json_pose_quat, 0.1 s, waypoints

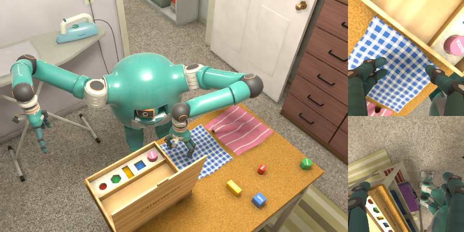R 261 -460 175, 10 1 -99, -99 -7 -11, 126, tips 0 -75 146, 12 74 147, -12 74 147. L 393 86 92, 3 -1 -100, -57 -82 -1, 69, tips 0 44 145, 12 -43 147, -12 -42 146. Base. Camera 1115 -101 1136, -65 15 -74, 22 98 0
{"right": {"position": [0.261, -0.460, 0.175], "rotation": [0.041, -0.729, 0.682, -0.034], "gripper": 0.126, "thumb": [0.000, -0.075, 0.146], "index": [0.012, 0.074, 0.147], "middle": [-0.012, 0.074, 0.147]}, "left": {"position": [0.393, 0.086, 0.092], "rotation": [0.002, 0.955, -0.297, 0.016], "gripper": 0.069, "thumb": [0.000, 0.044, 0.145], "index": [0.012, -0.043, 0.147], "middle": [-0.012, -0.042, 0.146]}, "base": [0.000, 0.000, 0.000]}

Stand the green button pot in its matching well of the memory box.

{"right": {"rotation": [0.040, -0.729, 0.683, -0.034]}, "left": {"position": [0.419, 0.179, 0.094], "rotation": [0.003, 0.970, -0.241, 0.023], "gripper": 0.070, "index": [0.012, -0.042, 0.146]}}
